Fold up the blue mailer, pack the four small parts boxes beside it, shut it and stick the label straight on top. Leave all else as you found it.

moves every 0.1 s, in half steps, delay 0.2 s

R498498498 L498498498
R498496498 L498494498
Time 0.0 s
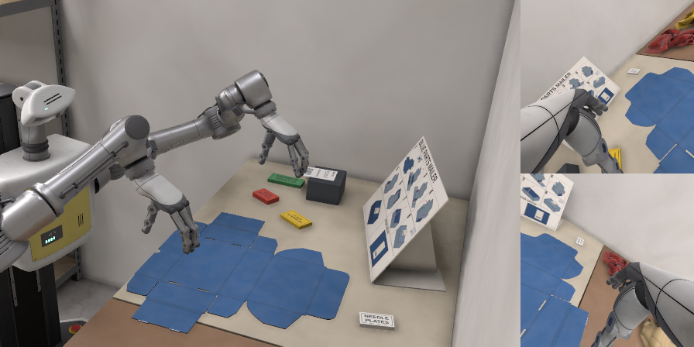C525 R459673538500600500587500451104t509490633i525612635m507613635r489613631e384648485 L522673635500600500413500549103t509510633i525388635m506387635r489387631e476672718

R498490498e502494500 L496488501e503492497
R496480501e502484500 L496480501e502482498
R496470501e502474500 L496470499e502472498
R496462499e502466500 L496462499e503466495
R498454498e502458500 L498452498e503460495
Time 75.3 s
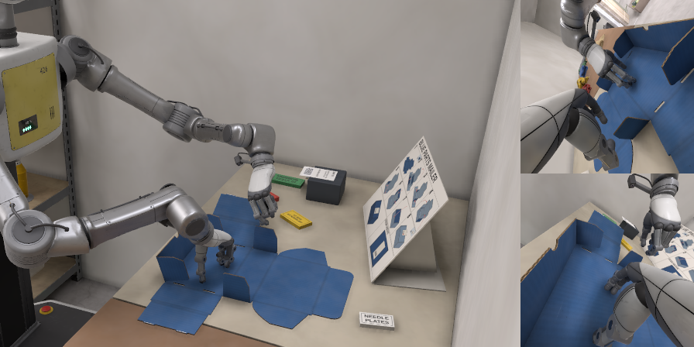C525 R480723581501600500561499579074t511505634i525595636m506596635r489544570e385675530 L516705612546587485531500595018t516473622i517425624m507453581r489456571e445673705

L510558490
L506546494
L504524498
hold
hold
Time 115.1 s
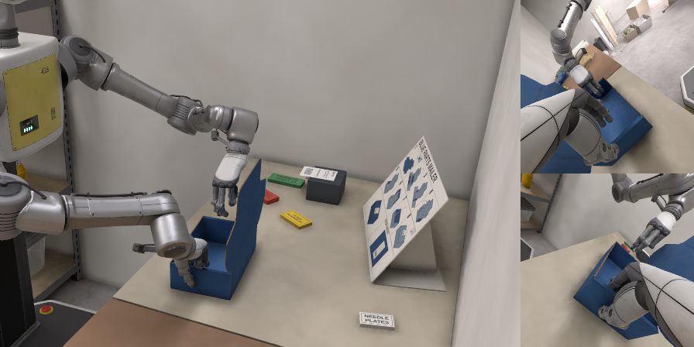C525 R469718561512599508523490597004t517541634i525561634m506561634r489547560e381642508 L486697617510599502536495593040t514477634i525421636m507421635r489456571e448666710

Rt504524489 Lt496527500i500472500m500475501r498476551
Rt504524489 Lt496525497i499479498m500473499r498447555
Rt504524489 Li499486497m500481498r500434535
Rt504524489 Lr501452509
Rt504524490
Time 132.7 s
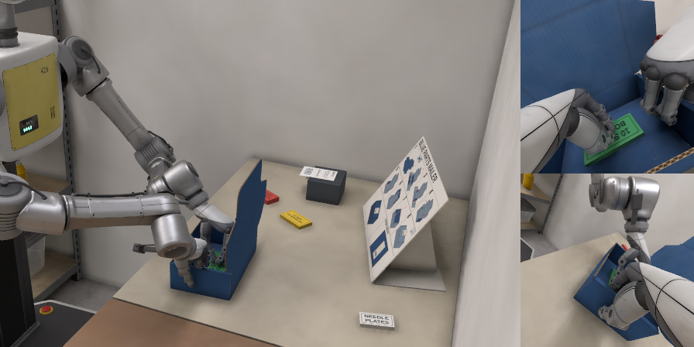C525 R468718561511599508523490597004t517540633i523560634m506560634r489547560e381642508 L482720588500597476403506525000t518454632i524443634m506442634r489430631e426693687

Rt509524490 Lt499497499i499503499m500500501r500499500
Rt509524490 Lt497509501i501491501m500489502r500492501
Rt509524490 Lt495527502i502478502m500480502r500482501
Rt509524490 Lt494535502i501468501m500468501r500484501
Rt509524490 Lt495528501i500474500m500473500r500488500
Rt509524490 Li499485499m500479499r500491499
Rt509524490 Lm500491500
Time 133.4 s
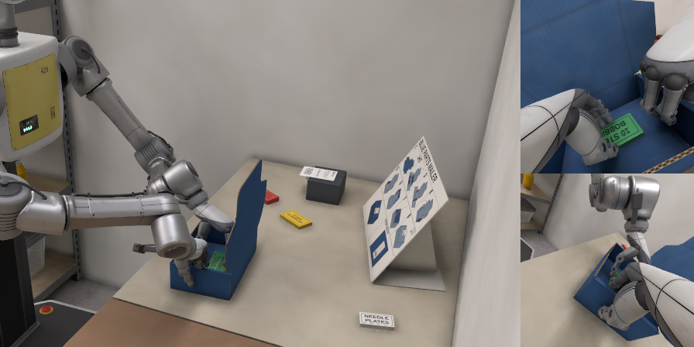C525 R468718561511599508523490597004t517540633i523560634m506560634r489547560e381642508 L482720588500597476403506525056t513486634i525413636m506413635r489413632e426693687

Rt509524490 Li500498500m500499500r500496500
Rt509524490
Rt509524490 Lm500503500
Rt509524490
Rt509524490
Rt509524490
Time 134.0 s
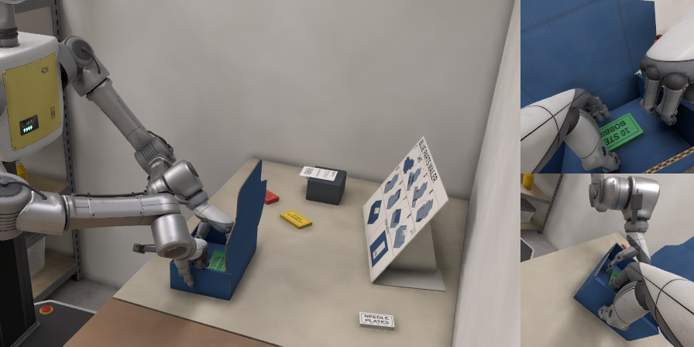C525 R468718561511599508523490597004t517540633i523560634m506560634r489547560e381642508 L482720588500597476403506525067t512491634i525407635m506407635r489406631e426693687

Rt509524490
Rt509524490
Rt509524490 L498490502498500500500t500502500i500498500m500498500r500498500
Rt509524490 L494466502496498494500
Rt509524491 L490440502494494486500
Rt509524491 L492422506494494480500
Rt508524490 L496420514494494480500e510492506
Rt508524490 L501432534496488484500e510494516
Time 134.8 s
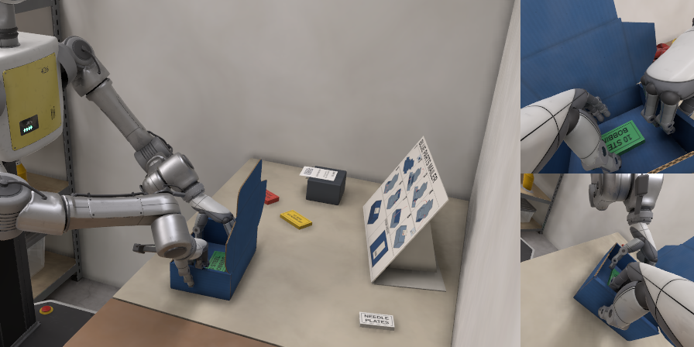C525 R468718561511599508523490597004t517540634i523561635m506560634r489547560e381642508 L481709588509596472403515521071t511493634i525405635m506405635r489405631e426693688

Rt508523490 L505450556498482490500
R498502502t508523490 L510470584500478496500
Rt508523490 L512486602500474500500
Rt508523490 L514494612500472502500e487512556
Rt508523490 L514496614502470502500e487510558
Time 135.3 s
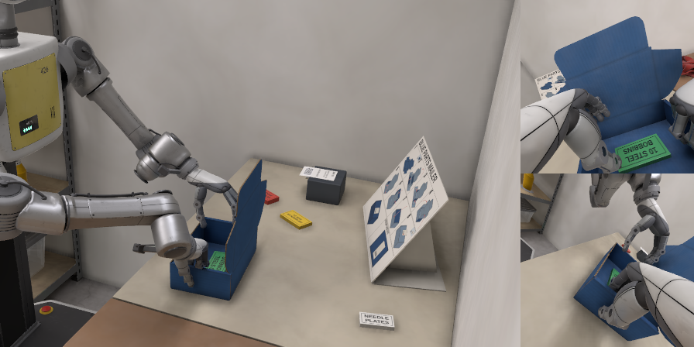C525 R468718561511599508523490597004t517540634i523561635m506560634r489547560e381642508 L483697607521594473403523503071t511493634i525405635m506405635r489405631e425695696

Rt508523490 L514496614502472502500e485508556
Rt508524490 L516496616502472502500e483508554
Rt508524490 L516496614502472502500e485506554
Rt508523490 L516498612500470502500e485504552
Rt508523490 L518502612500470502500e483502550
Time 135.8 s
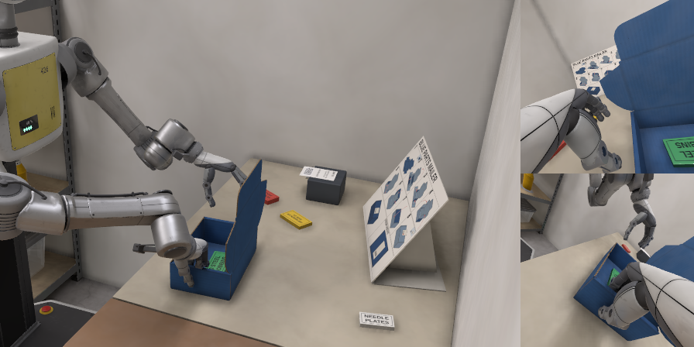C525 R468718561511599508523490597004t517540633i523561635m506560634r489547560e381642508 L487696633526594478404522481071t511493634i525405635m506405635r489405631e421697711

Rt508523490 L524504610502472502500e485500546
Rt508523490 L534510605500472504500e489496542
Rt508523490 L544516599498472508500e493494536
Rt508523491 L552522595496474510500e497492530
Rt508523491 L558528593494474510500e500490526
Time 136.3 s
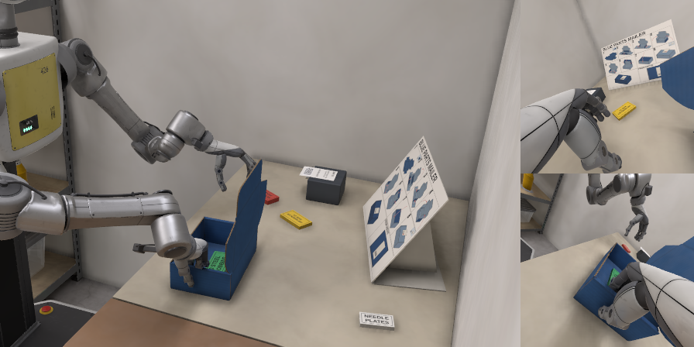C525 R468718561511599508523490597004t517540633i523561635m506560634r489547560e381642508 L495698661527595484411518457071t511493634i525405635m506405635r489405631e417697724

Rt508523491 L562530591494474510500e504490522
Rt508523490i499488494 L562530589494476508500e510488516
Rt508524490 L562530587496476508500e514486512
Rt507524490 L555524577496478508500e516484508
Rt507523490 L533512547498486504500
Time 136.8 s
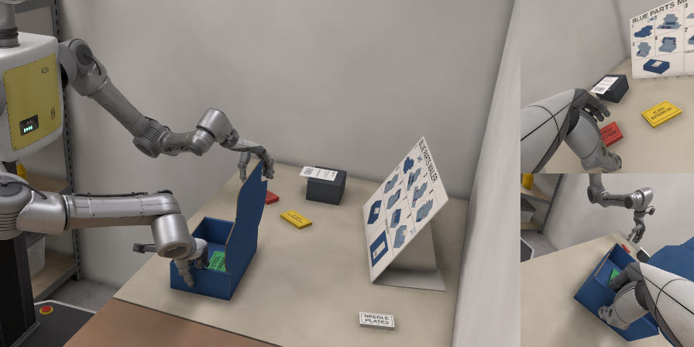C525 R468718561511599508523490597004t517540633i524561634m506560634r489547560e381643508 L511707684521596484422507438071t511493634i525405635m506405635r489405631e418695730

R498502500t507523490
Rt507523490 L498500500
Rt507523491
Rt507523491 L500508498t500498500i500503500m500502500r500502500
Rt507523491 L502532498502502500500t501496500i500505500m500505500r500505500
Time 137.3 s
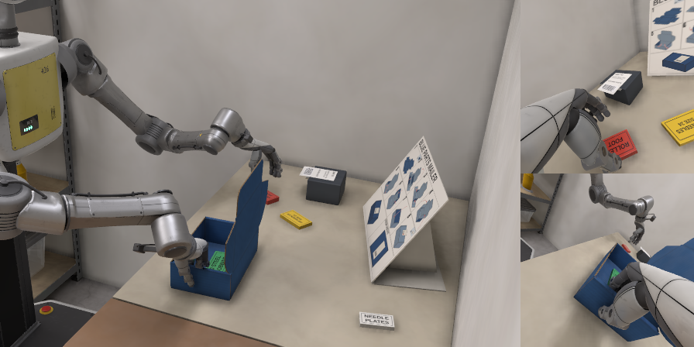C525 R469718561511599508523490597004t517540633i524561634m506560634r489547560e381642508 L515708691520597484426505433071t511493634i525405635m506405635r489405631e419693730

Rt507523491 L502554500
Rt507523490 L502554500500502500500t500499500i500501500m500501500
Rt507523490 L500544500500502500500t500494500i500504500m500501500
Rt507523490 L498536500t500499500i500501500
Rt507523490 L498528500t500497500i500502500
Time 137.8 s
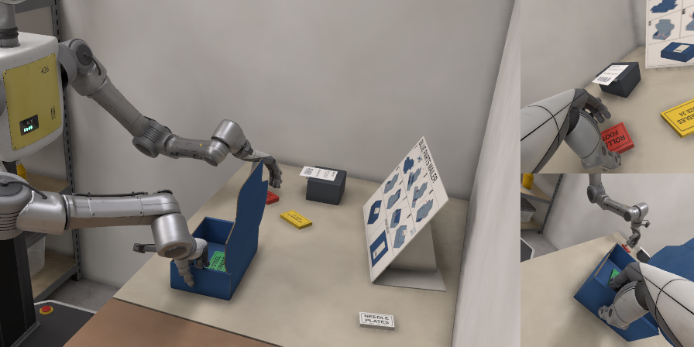C525 R469718561511599508523490597004t517540633i524561634m506560634r489547560e381642508 L516720690519597485425505434063t512489634i525410635m506409635r489409631e416696730

Rt507523491 L498514500t500501500i500498500
Rt507523491 Li500499500
Rt507523491 Lt500501500
Rt507523490 Lt500502500
Rt507523490
Rt507523490
Rt507523490 L500498498
Rt507523491 Lt500502500
Rt507523491 L498498500t500502500
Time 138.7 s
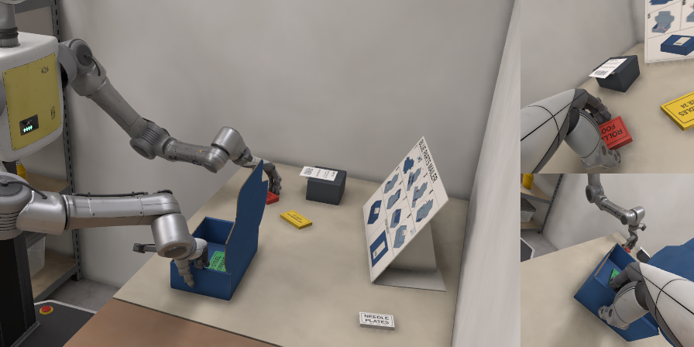C525 R469718561511599508523490597004t517541633i524561634m506560634r489547560e381642508 L516723690519597485425505434061t512488634i525411635m506410635r489409631e415697729

Rt507523491 L498498500t500502500e506496504
Rt507523490
Rt507523490
Rt507523490
Rt507523490 Lt500501500i500501500
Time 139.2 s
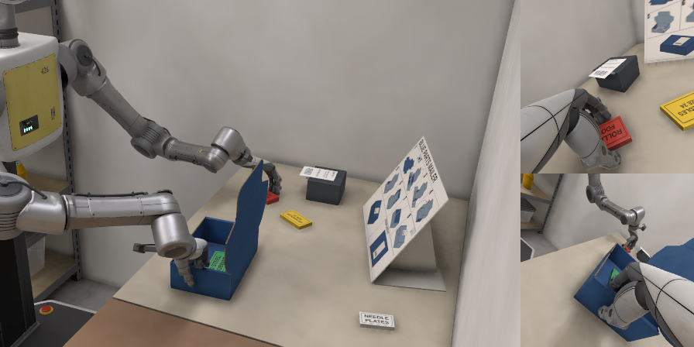C525 R469718561511599508523490597004t517541633i524561634m506560634r489547560e381643508 L516723690519597485425505434062t512489634i525411635m506410635r489409631e415697730

Rt507523491 Lt501496500i500504500m500504500r500504500
Rt507523491 Lt501495500i500505500m500505500r500505500
Rt507523491i499488495 Li500505500m500505500r500505500
Rt507523490 Lt501496500i500505500m500505500r500505500
Rt507523490 Lt501496500i500505500m500505500r500505500
Rt507523490 Lt501496500i500505500m500505500r500505500
Rt507523490 Lt500501500i500505500m500505500r500505500
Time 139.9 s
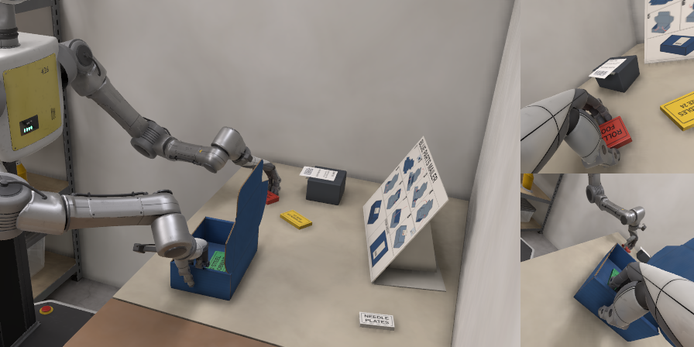C525 R469718561511599508523490597004t517540633i525561634m506560634r489547560e381643508 L516723690520597485425505434049t513483634i525418635m506418635r489417631e415697730

Rt507523490 Lt500498500i500501500m501500500r500505500
Rt507523491 Lt501492499i500502499m500500499
Rt507523491 Lt501485498i499503499m500500499r500501500
Rt507523490 Lt501485498i499505499m499503499r500502499
Rt507523490 Lt501486498i499507499m500504500
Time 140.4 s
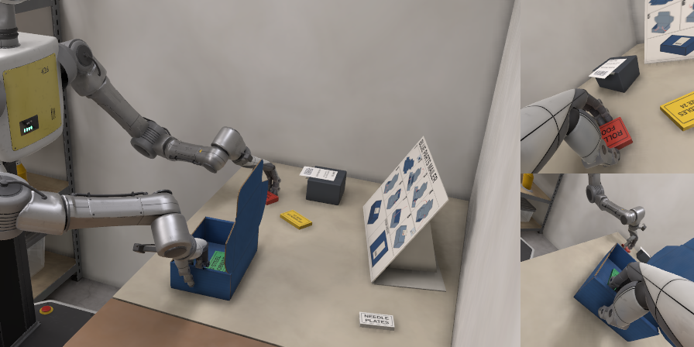C525 R469718561512599508523490597004t517540633i525561634m506560634r489547560e381643508 L516723690519597485425505434046t513482634i525420635m507419635r489420632e415697730

Rt507523490 Lt501487498i500508499
Rt507523490 Lt501487498r500502500
Rt507523491 Lt501487498
Rt507523491 Lt501487498
Rt507523491 Lt501487498i499507499
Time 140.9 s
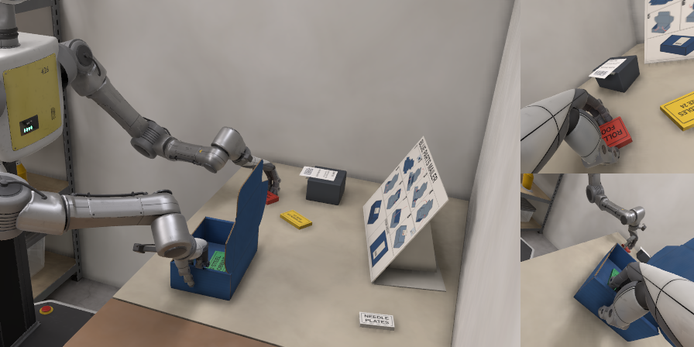C525 R469718561511599508523490597004t517540633i525561634m506560634r489547560e381643508 L516723690520597485425505434045t513482634i525420635m507420635r489420632e415697730

Rt507523490 Lt500487498
Rt507523490 L498498500t500487498
Rt507523490 Lt500487498
Rt507523490 Lt500487498
Rt507523490i497487495 L498498500t500487498
Rt507523491 Lt500487498
Rt507523491 Lt500487498
Rt507523491 L498488500t500487498
Rt507523491 L498462498502498498500t500487498
Rt507523490 L496432498506498494500t500487498m500504499r500503499
Rt507523490 L494408494508498490500t500487498
Rt507523490 L488404486510498490500t500487498e528480495
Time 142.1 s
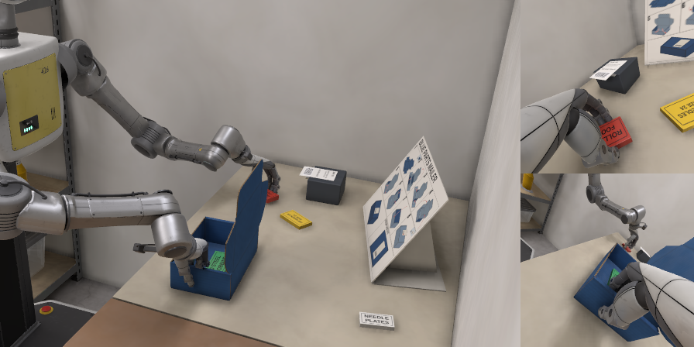C525 R469718561511599508523490597004t517540634i524561634m506560634r489547560e381643508 L516718690521597486425506434045t513482634i525420635m507420635r489420632e416696730

Rt507523490 L475418468508504492500t500487498r500502500e524484494
Rt507523490 L463440451506514494500t500487498e512494490
Rt507523490 L451460431502522496500t500487498e502504486
Rt507523491 L440474417502526498500t500487498e498508480
Rt507523491 L436482413500526498500t500487498e496512476
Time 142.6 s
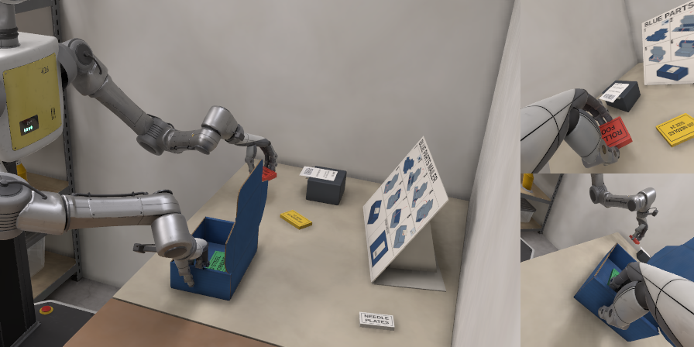C525 R469718561511599508523490597004t517540633i524561634m506560634r489547560e381642508 L509698680528595490421517441045t513482634i525420635m507420635r489420632e420694728

Rt507523490 L436484411500528500500t500487498e497512472
Rt507523490 L442488407500528500500t500487498r500503499e503510468
Rt507523490 L448490403500528500500t500487498e507506462
Rt507523490 L458494401500528500500t500487498e509504458
Rt507523490 L466498399500528500500t500487498r500502500e511502454
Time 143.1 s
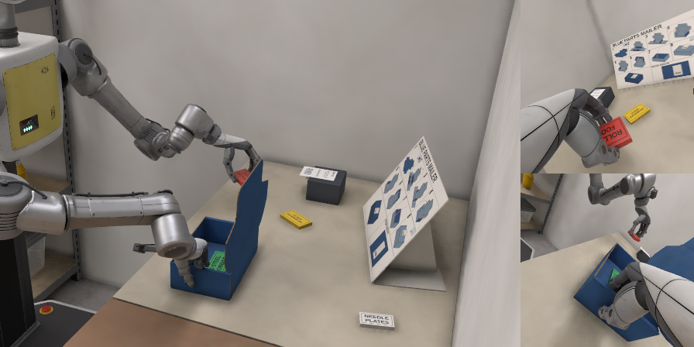C525 R469718561511599508523490597004t517540633i524561634m506560634r489547560e381642508 L494694657526595484410519461045t513482634i525420635m507420635r489420631e420696721

Rt507523490 L474502394500528498500t499487498e515500450
Rt507523490 L478504392498528498500t499487498e517498448
Rt507523490 L482504392498528498500t499487498e517496446
Rt507523491 L484506392498528500500t499487498e517492446
Rt507523491 L484506392500528500500t499487498e517490446
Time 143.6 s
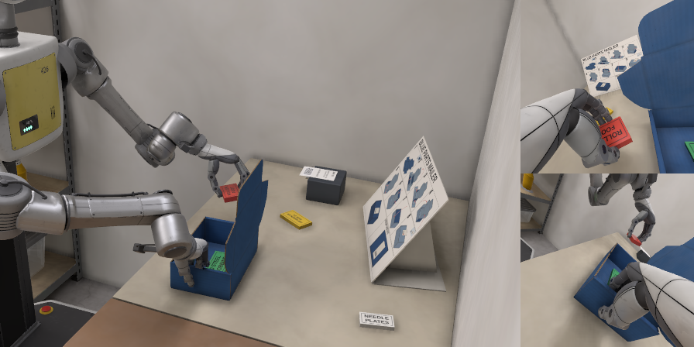C525 R469718561511599508523490597004t517540633i524561635m506560634r489547560e381642508 L487695629523595479403520485045t513482634i525420635m507420635r489420632e423696708

Rt507523490 L482506392500528498500t499487498e517488444
Rt507523490 L482506392498528498500t499487498e515488444
Rt507523490 L484506392498526498500t499487498e515484442
Rt507523490 L484504390498526498500t499487498e515482440
Rt507523490 L486504406498524498500t499487498e511482448
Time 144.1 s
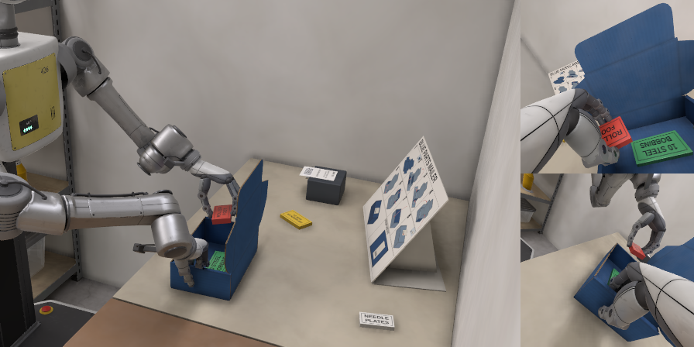C525 R469718561511599508523490597004t517540633i524561635m506560634r489547560e381642508 L483697603519595474402521507045t513482634i525420635m507420635r489420632e427693693

Rt507523490 L491502446498516500500t499487498
Rt507523490 Lt499487498
Rt507523491 Lt499487498
Rt507523490 Lt499487498
Rt507523490 Lt499487498
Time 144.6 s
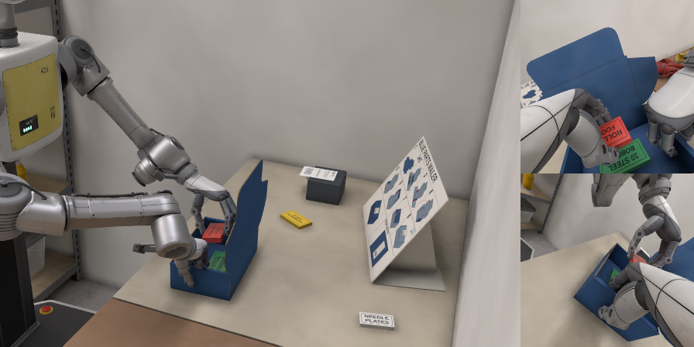C525 R469718561511599508523490597004t517540633i524561635m506560634r489547560e381642508 L480698587516595472404522520045t513482634i525420635m507420635r489420632e429691686

Rt507523490 Lt499487498
Rt507523490 L500500502t499487498r500503499
Rt507523490 L500500504t499487498
Rt506523490 Lt499487498
Rt506523490 Lt499487498r500502500
Rt506523490 Lt499487498
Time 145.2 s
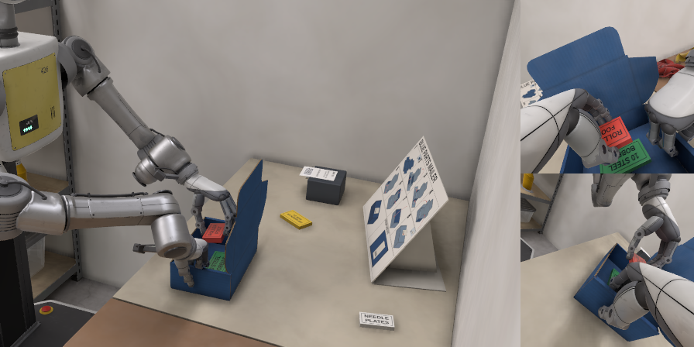C525 R469718561511599508523490597004t517540633i524561634m506560634r489547560e381642508 L481698587515595471404522520045t513482634i525420635m507420635r489420631e429691686

Rt506523490 Lt498487498
Rt506523491 L502518502502502506500t498487498
Rt506523491 L504546502504504514500t498487498
Rt506523491 L504564502504506518500t498487498
Rt506523490 L504566502504506518500t498487498
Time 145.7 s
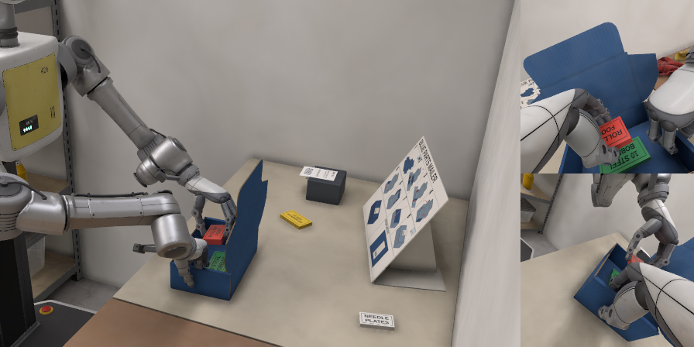C525 R469718561511599508523490597004t517540633i524561634m506560634r489547560e381642508 L481702587511596473404517522045t513482634i525420635m507420635r489420632e428691686

Rt506523490 L504556502504506516500t498487498i500506499e500500502
Rt506523490 L502546502502504510500t498487498e502500502
Rt506523490 L502534502t498487498
Rt506523490 L500530502t498487498
Rt506523490 L498518502t498487498
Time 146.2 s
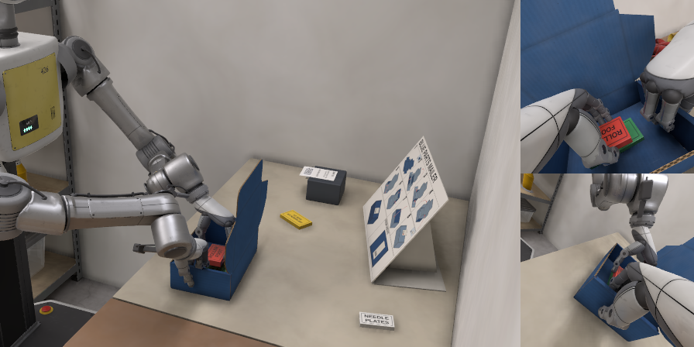C525 R469718561511599508523490597004t517540633i524561634m506560634r489547560e381642508 L482717587499597476404505526045t513482634i525420635m507420635r489420632e427692687

Rt506523491 Lt498487498
Rt506523491 Lt498487498
Rt506523491 Lt498487498
Rt506523490 Lt498488498
Rt506523490 Lt499495500i500503500m500502500r500501500
Rt506523490 Lt500501500i500499500m500499500r500499500
Rt506523490
Rt506523490 Li500499500m500499500r500499500
Rt506523491 Lt500501500i500499500m500499500r500499500
Rt506523491 Lt500502500i500498500m500498500r500498500
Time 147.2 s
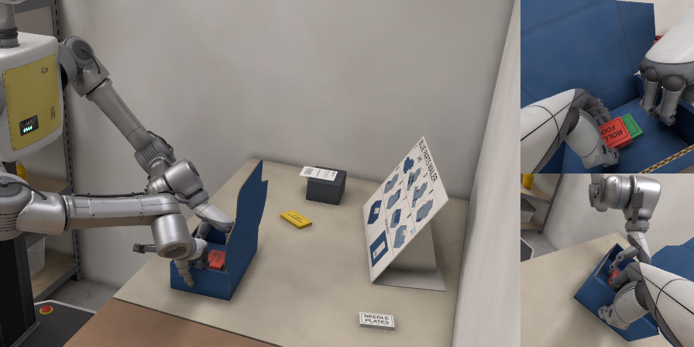C525 R469718561511599508523490597004t517540633i524561634m506560634r489547560e381642508 L481719587499597475404505526049t513484634i525418635m507418635r489418632e426693687

Rt506523491 Lt499505500i500494500m500494500r500493500
Rt506523490 Lt499507500i500491500m500491500r500490500
Rt506523490 Lt499504500
Rt506523490
Rt506523490
Rt506523490
Rt506523491
